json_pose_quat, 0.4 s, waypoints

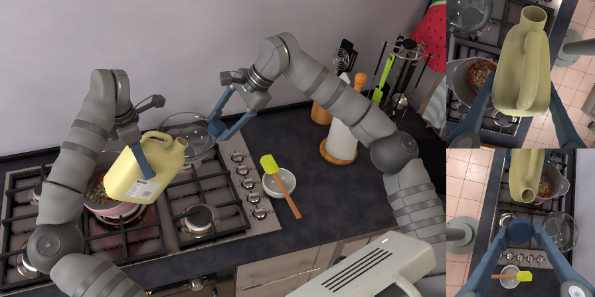R 591 131 391, 4 53 -85, 90 35 26, 43. L 570 336 325, 4 -15 -99, -98 -21 -1, 86. Camera -152 257 1122, 67 -12 -73, -18 -98 0
{"right": {"position": [0.591, 0.131, 0.391], "rotation": [0.131, -0.513, -0.812, -0.244], "gripper": 0.043}, "left": {"position": [0.570, 0.336, 0.325], "rotation": [0.045, 0.776, -0.626, 0.062], "gripper": 0.086}}

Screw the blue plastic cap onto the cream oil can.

{"right": {"position": [0.565, 0.073, 0.396], "rotation": [0.070, -0.368, -0.918, -0.131], "gripper": 0.037}, "left": {"position": [0.537, 0.220, 0.255], "rotation": [0.137, 0.775, -0.588, 0.184], "gripper": 0.081}}
